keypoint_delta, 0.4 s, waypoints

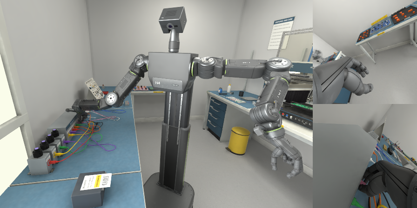R -591 535 1117, -7 100 -2, -18 0 98, 7, tips 12 29 104, 20 47 106, 5 48 105, -9 36 47, -18 35 43. L 450 362 424, -6 100 -6, -70 0 71, 26, tips 13 -20 104, 20 -59 106, 5 -59 105, -8 -34 56, -18 -33 50. Base. Camera 1394, 1 31 95, 100 -4 0

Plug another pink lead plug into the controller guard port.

R494500496498500506500500494t509544469i494475486m498476484r500501501l501499501 L500500500 B500500500
